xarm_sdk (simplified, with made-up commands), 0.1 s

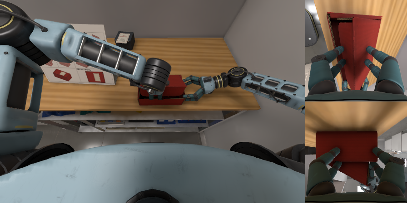R 410 -174 910, 0 89 -46, -100 0 -1, 74, tips 19 -44 131, 19 46 131, -19 44 131, -19 -46 131. L 393 -16 963, 47 -3 -88, 88 0 47, 49, tips 18 30 131, 19 -35 131, -19 -33 131, -19 29 131. Base. Head 0 63. Camera 112 -1 1359, 46 0 -89, -1 -100 0
right.set_servo_cartesian([410.4, -174.4, 909.7, -179.1, 62.7, -89.3])
right.set_gripper_position(560)
right.move_thumb(19.0, -44.3, 130.9)
right.move_index(18.6, 45.5, 130.9)
right.move_middle(-18.6, 44.3, 131.3)
right.move_ring(-18.6, -45.8, 131.4)
left.set_servo_cartesian([392.9, -16.5, 963.4, 152.0, 1.6, 89.2])
left.set_gripper_position(373)
left.move_thumb(18.4, 30.1, 130.8)
left.move_index(18.6, -35.1, 130.8)
left.move_middle(-18.6, -33.2, 131.0)
left.move_ring(-18.6, 29.5, 130.8)
base.move(0.0, 0.0, 0.0)
head.move(-0.4, 62.7)

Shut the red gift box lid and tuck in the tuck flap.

right.set_servo_cartesian([411.0, -175.3, 904.0, -180.5, 62.0, -90.5])
right.set_gripper_position(564)
right.move_thumb(18.9, -44.5, 130.9)
right.move_index(18.6, 45.2, 130.9)
right.move_middle(-18.6, 45.8, 131.5)
right.move_ring(-18.6, -44.4, 131.1)
left.set_servo_cartesian([392.2, -16.5, 955.4, 149.2, 1.6, 88.7])
left.set_gripper_position(247)
left.move_thumb(18.6, 27.1, 130.8)
left.move_index(18.6, -27.4, 130.7)
left.move_middle(-18.6, -24.3, 130.0)
left.move_ring(-18.6, 24.5, 130.9)
base.move(0.1, 0.2, 0.0)
head.move(-0.3, 62.6)
